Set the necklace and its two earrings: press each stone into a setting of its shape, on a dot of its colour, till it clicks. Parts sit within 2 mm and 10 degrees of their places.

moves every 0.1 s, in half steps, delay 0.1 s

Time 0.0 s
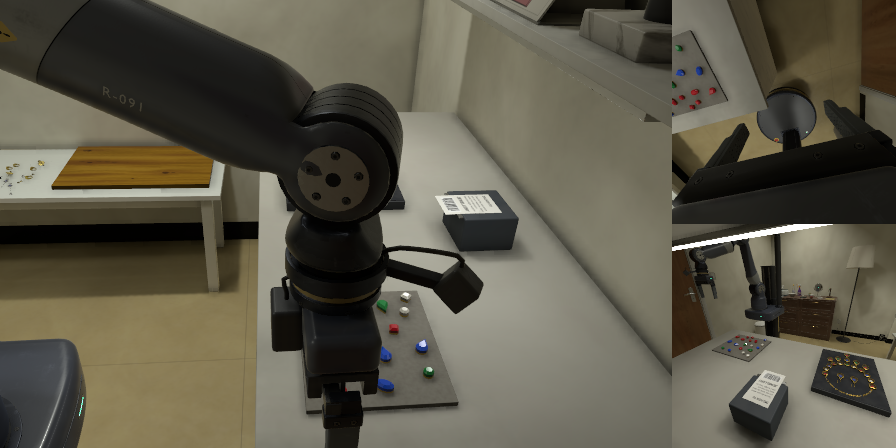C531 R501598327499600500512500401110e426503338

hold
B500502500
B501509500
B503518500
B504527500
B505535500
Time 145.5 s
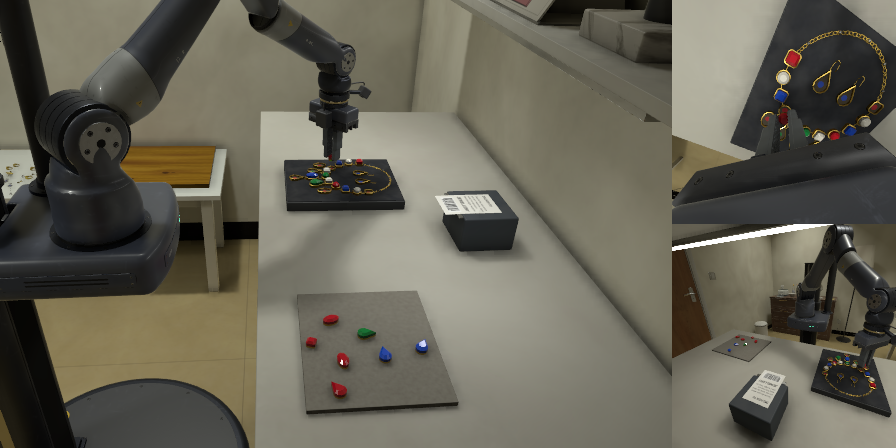C531 R503643555500600500577500436014e455534506

hold
hold
R498496495
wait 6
R500512500500498500500
R500524500
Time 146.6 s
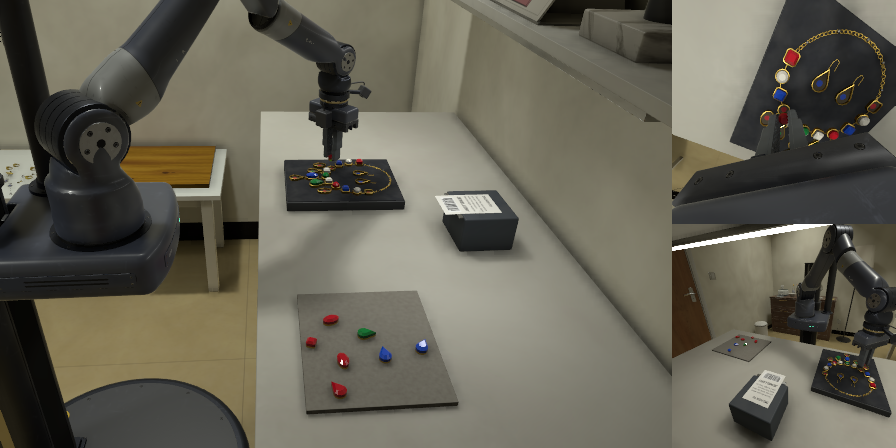C531 R503643555500600500577500436014e455534506

R500524500
R499514497
R499506497
R499504497
hold
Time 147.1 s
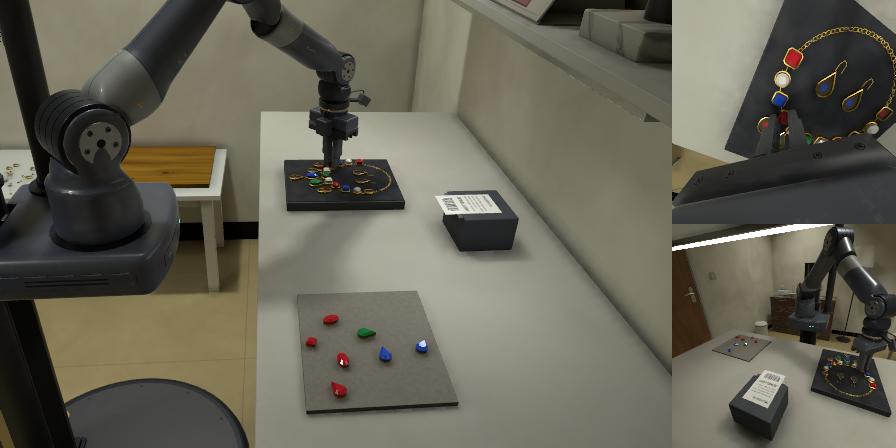C531 R503648555500600500578500437014e456536507

R498504499
R498508499
R498512499
R499516497
R499520497
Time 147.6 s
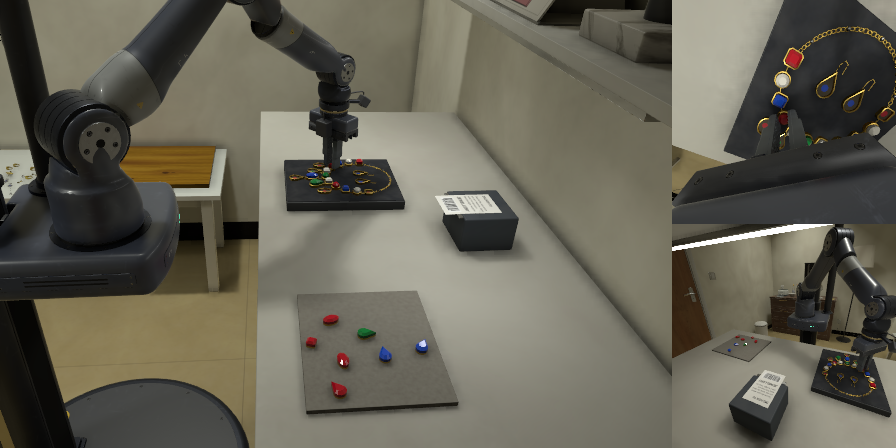C531 R503649555500600500578500437014e456537508

R499512497
R499506497
R499500497
R499494497
hold
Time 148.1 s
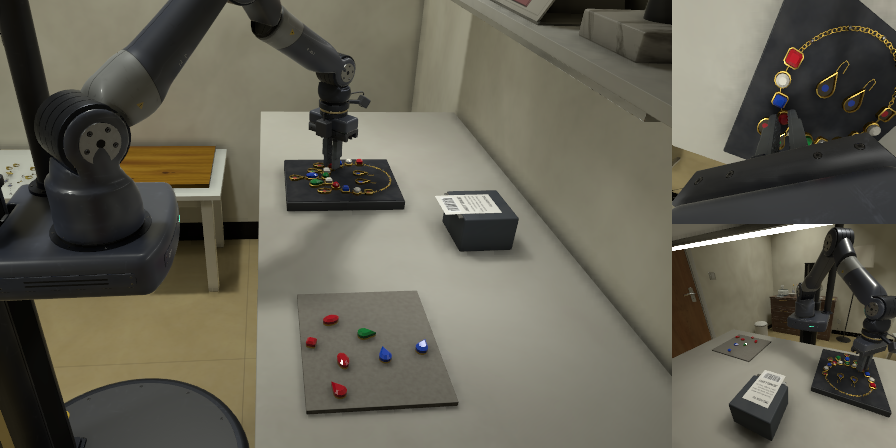C531 R503649555499600500578500437014e456537508

hold
R499496497
R499498497
hold
hold
R499498497500500500513
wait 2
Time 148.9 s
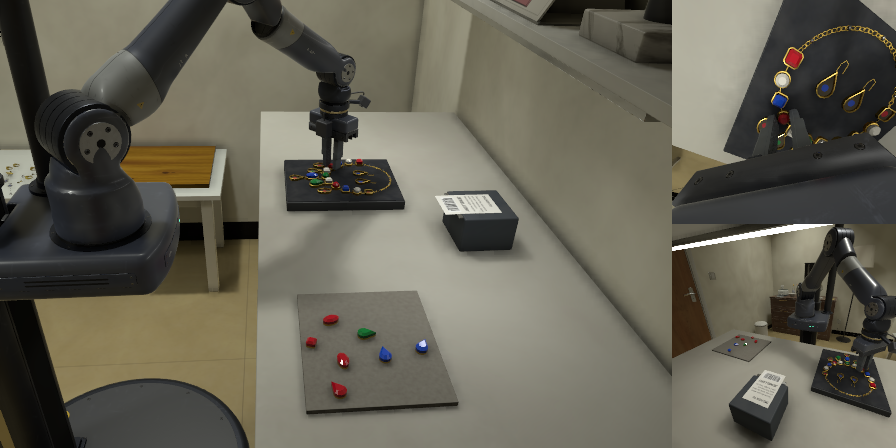C531 R503649555499600500578500437024e456537508

hold
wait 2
R498488499
R499474497
R499468491
R502470479500496500500
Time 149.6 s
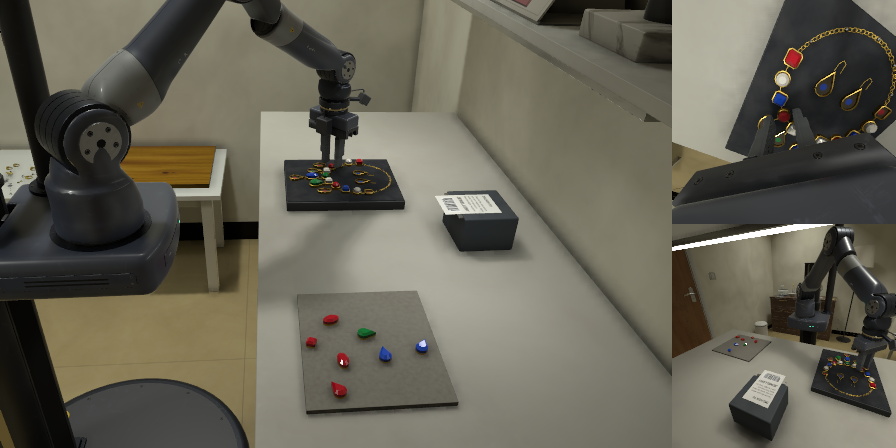C531 R503646555499600500578500437027e456536507

R506474455500492500500
R507478430500490500500
R510486407500486500500
R513492389500482500500
R515494379500480500500
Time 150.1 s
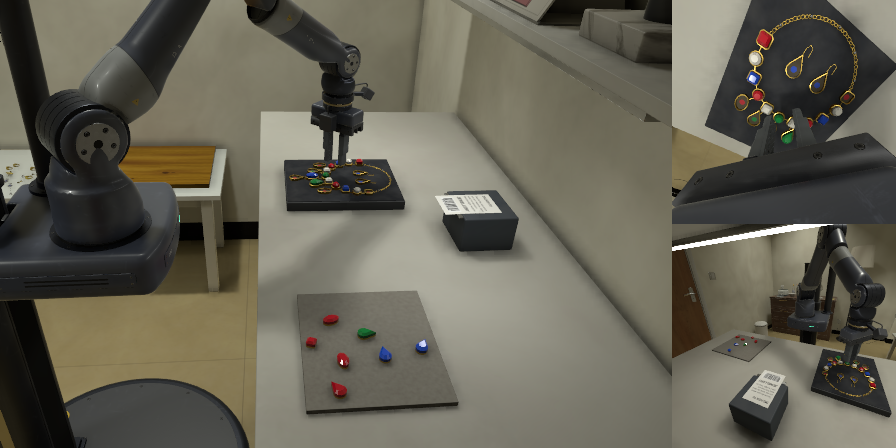C531 R505640540499600500582501443027e455528498

R514496376498480499500
R513498380498480499500
R515500381500482500500
R515500381500482500500
R514498376498480499500
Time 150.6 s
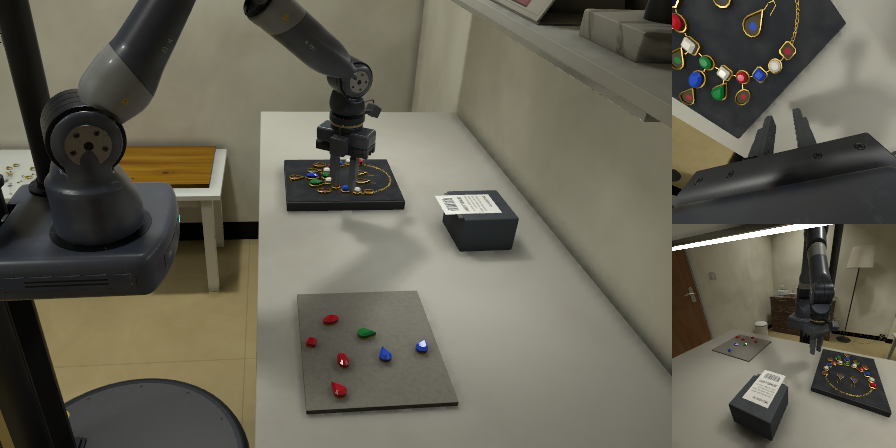C531 R509640508499600501591501460027e456520481

R514498376498480499500
R515498379497480501500
R514500382498482499500
R515500381498482499500
R514498382498480499500
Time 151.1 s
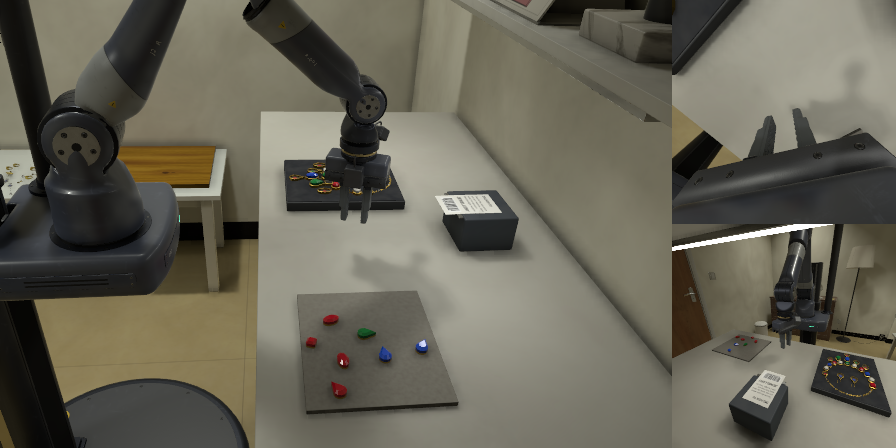C531 R514640474499600500597501477027e458518465

R515498379498480499500
R515498379498480499500
R515500381498480499500
R514500378500480500500
R513500380499482502500
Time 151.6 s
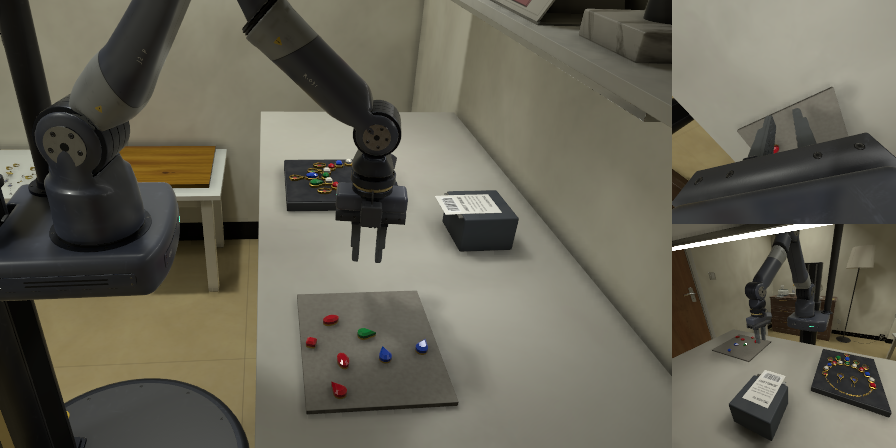C531 R518640442500600500600500496027e460519449

R515506381497482501500
R515516385498480499500
R511526399498482499500
R508532417498488499500
R507530442498492499500
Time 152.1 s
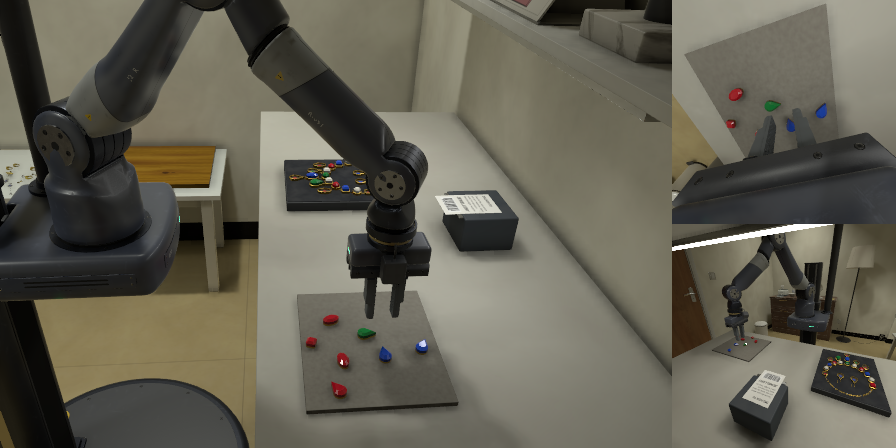C531 R522643410499600500599501514027e465526433

R504524465498494499500
R502512486
R499504497
hold
hold
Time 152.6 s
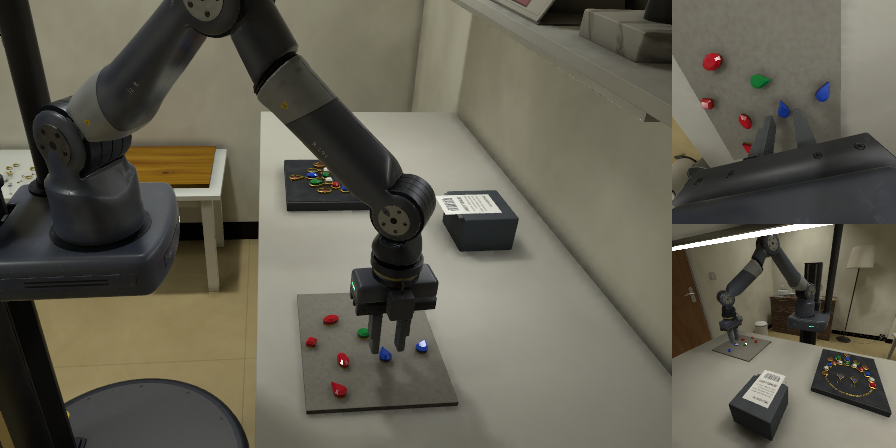C531 R523649401499600499598501518027e468532427

hold
hold
R499498502
R498498504
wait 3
R497512501502500501500
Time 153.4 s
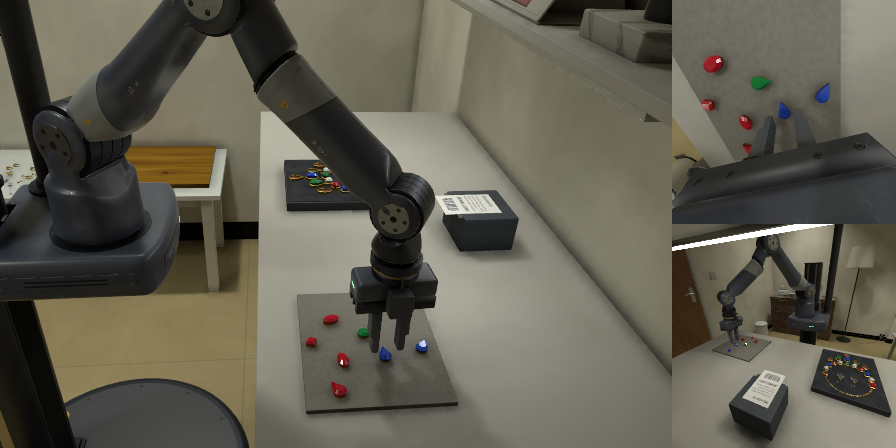C531 R523649402499600499598501518027e467531428

R499524502504500500500
R499522502
R500512500
hold
R497500501
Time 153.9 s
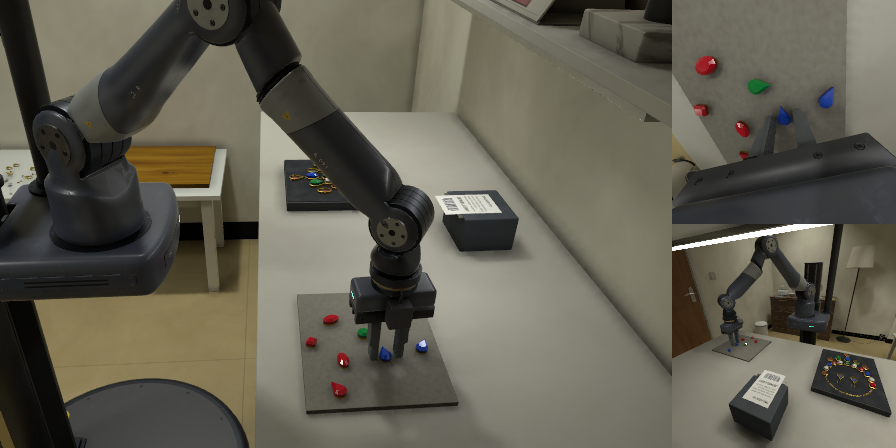C531 R523653402499600501598501518027e469534426

R497498501500500500473
hold
hold
hold
hold
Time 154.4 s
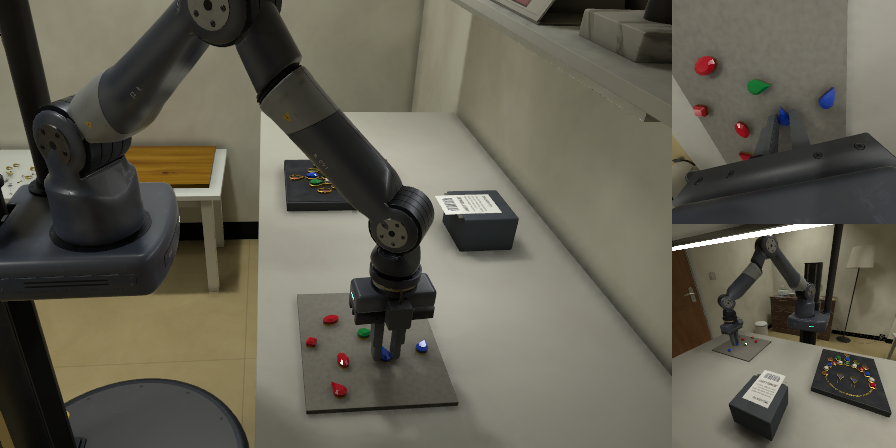C531 R523653402499600501598501518017e469534426

hold
R498482499
R497464501
R498454510500502500500
R498456521500506500500
R497460544500514500500
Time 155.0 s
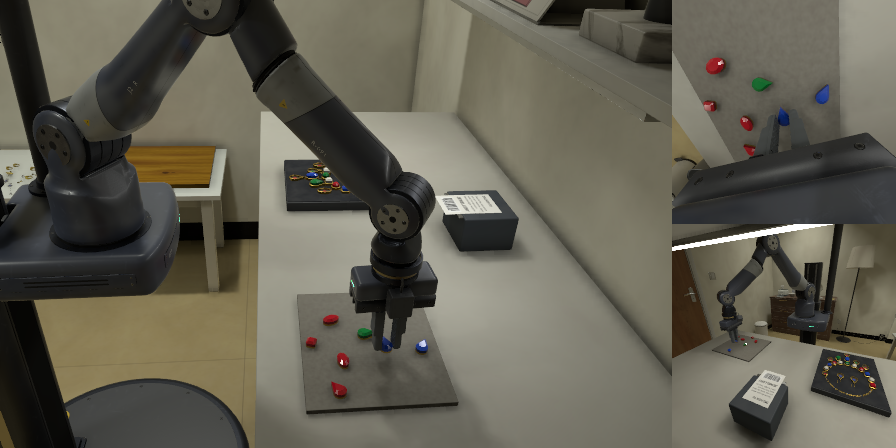C531 R523647403499600501598501517017e467531428

R496470572500524500500
R496480600500532500500
R497486618500538500500
R496492624502540501500
R496498626502540501500
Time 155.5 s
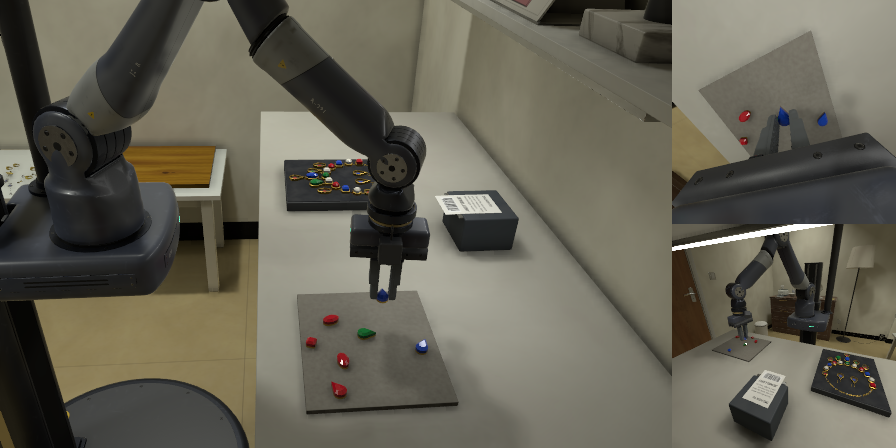C531 R523640425499600500600501493017e463523440

R496500626503540499500
R496500624501540498500
R496498626502542501500
R495498628502542501500
R495498623502540501500
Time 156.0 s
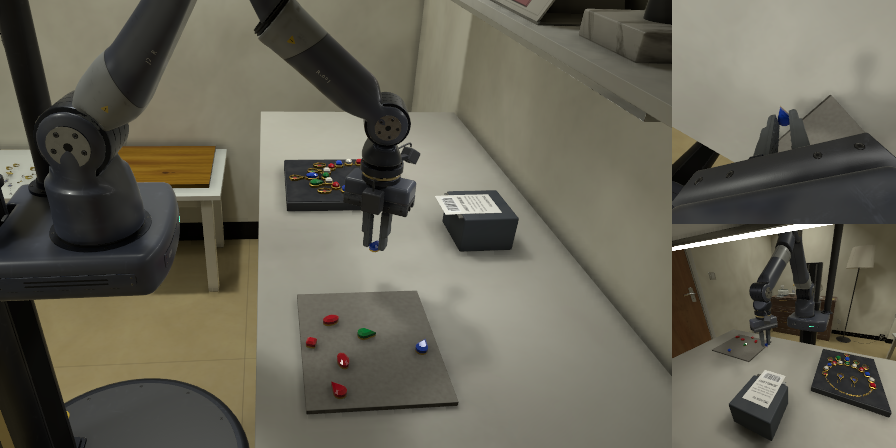C531 R522640459499600500590501456017e462521457

R495500623502540501500
R496500624503540499500
R496498624503540499500
R494498625502542501500
R495498623500542500500
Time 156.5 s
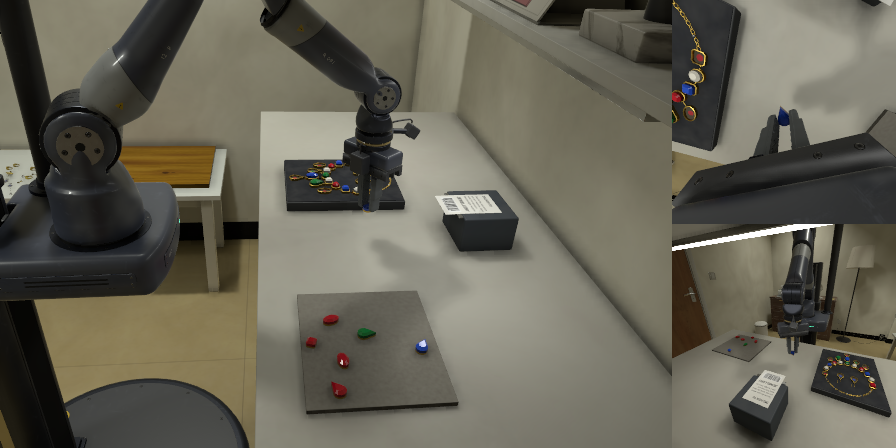C531 R521640494500600501567501426017e462523474

R496498624500540500500
R496498624502540501500
R496502624503542499500
R496504620503540499500
R495508606503534499500
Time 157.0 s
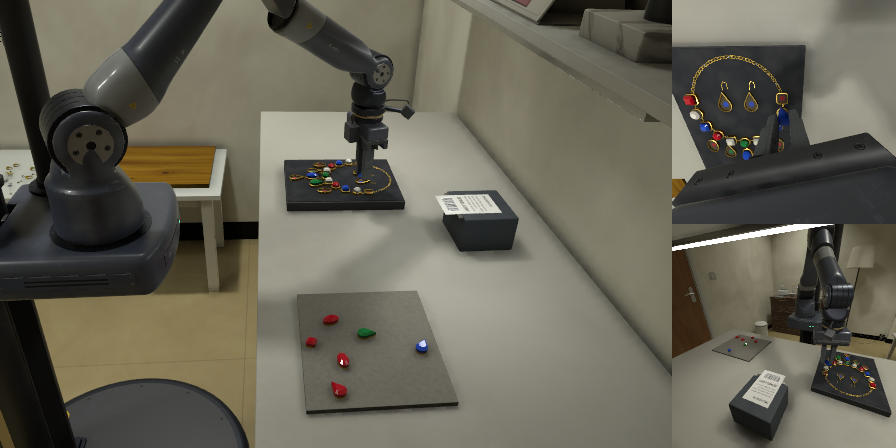C531 R520640528500600500534500406017e462530492

R495512585502528501500
R498512558502520501500
R499508534502512501500
R499502513501506498500
R498500504501502498500
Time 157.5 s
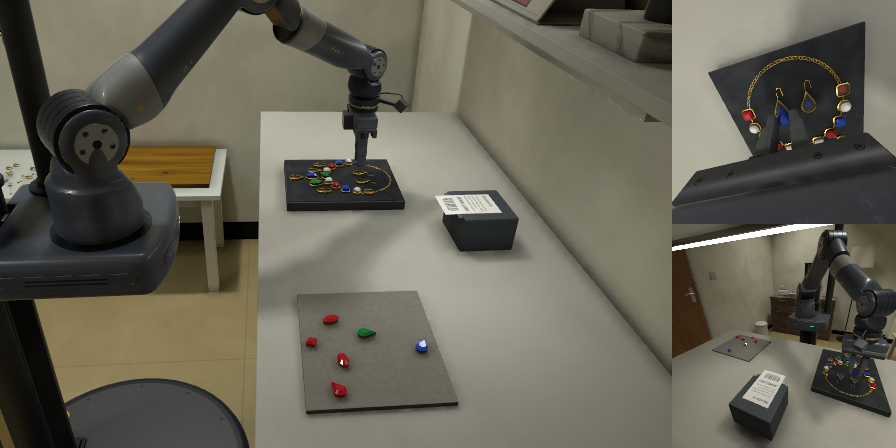C531 R519643549500600501511501401017e463540503

hold
hold
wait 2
R498496495
hold
hold
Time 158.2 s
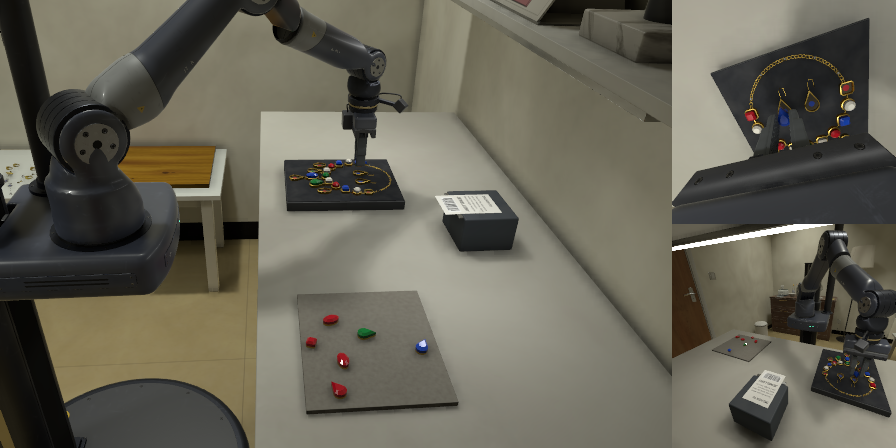C531 R519643550500600501510501401017e463540503

R499498497
hold
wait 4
R496510498499500502500
R496522498
R498522499
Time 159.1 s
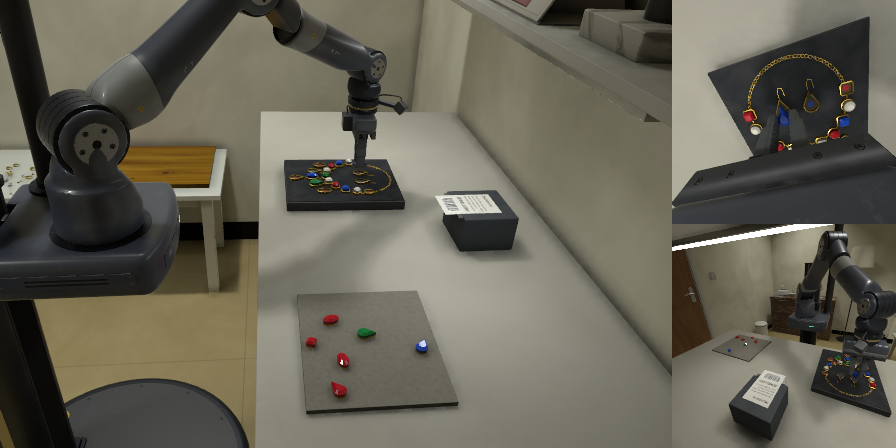C531 R519645549499600500510500401017e463540504

R498512499
R498506499
R499504497
R499504497
R499504497
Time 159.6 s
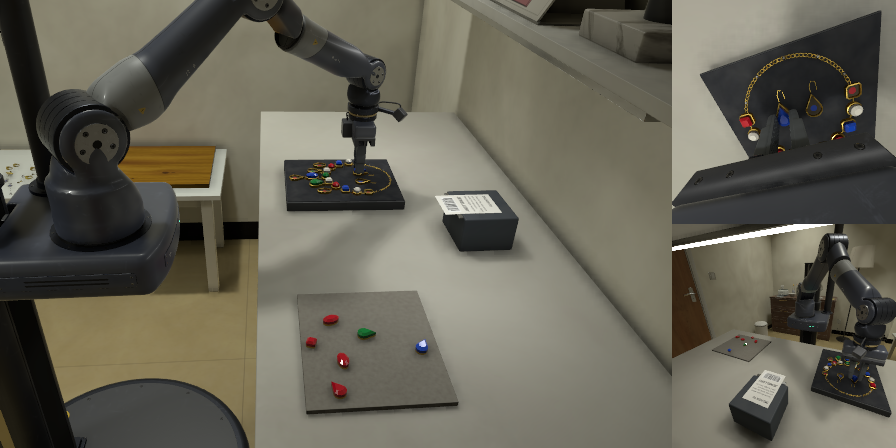C531 R519648550499600500510500401017e464543505

R499506497
R499512497
R499516497
R499520497
R499512497
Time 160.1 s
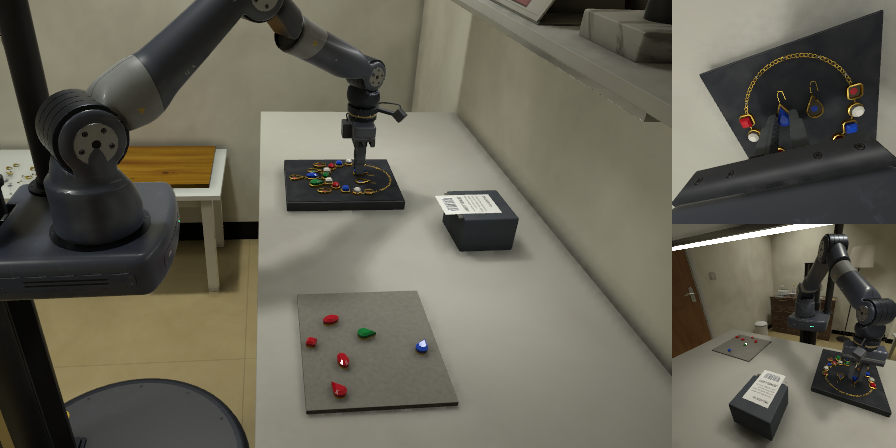C531 R519649550500600500510500401017e465543505

R497506497
R497500497
R497494497
hold
R499492497
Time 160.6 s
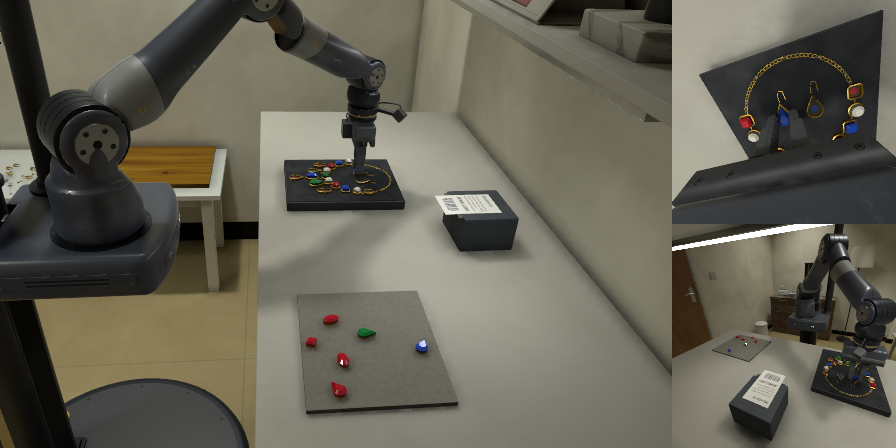C531 R519649550499600500510500401017e464543505

hold
hold
R499496497
R499498497
hold
hold
R499498497500500500510
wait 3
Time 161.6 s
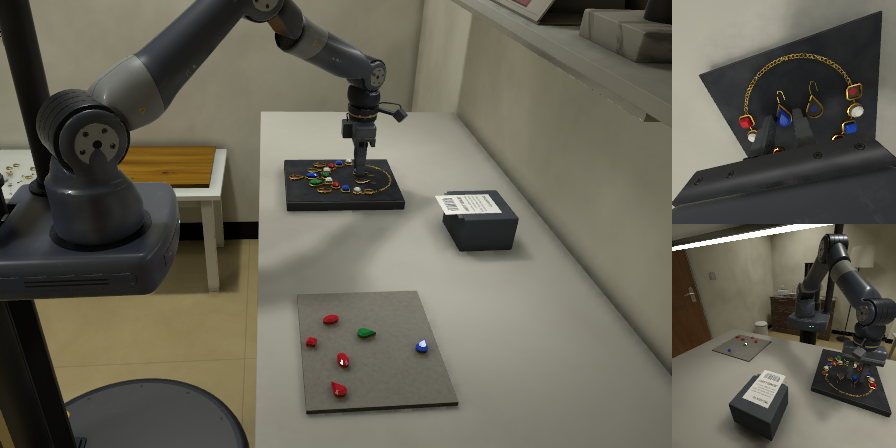C531 R519649550499600500510500401027e465543505

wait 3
R497486497
R497474497
R499470491500498500500
R500472478500496500500
R504474454500492500500
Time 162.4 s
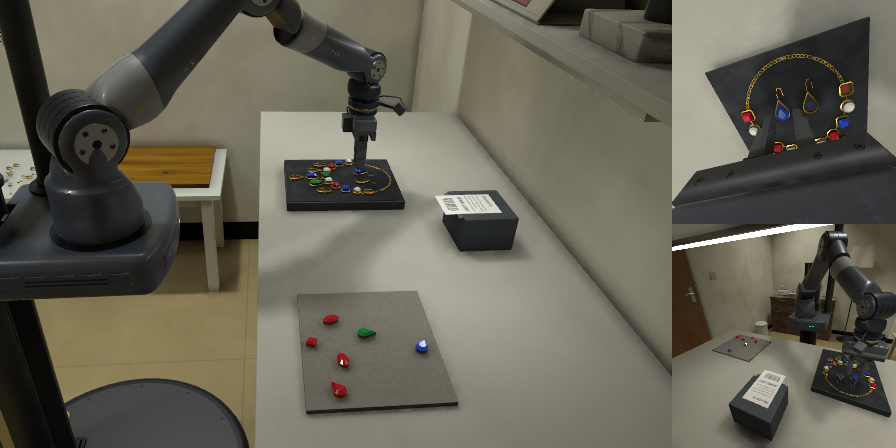C531 R519644548499600500511500401027e464541504

R507478430500486500500
R512484403500480500500
R515490385498476499500
R514496378498476499500
R514498378500476500500
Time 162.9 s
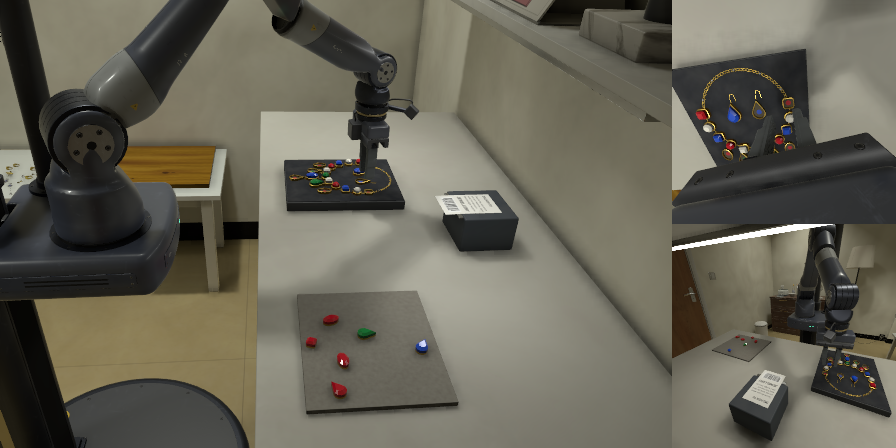C531 R523640525500600500528500404027e463531492

R514498378500474500500
R514498378498474499500
R514498378498474499500
R514498378500474500500
R514500376500476500500
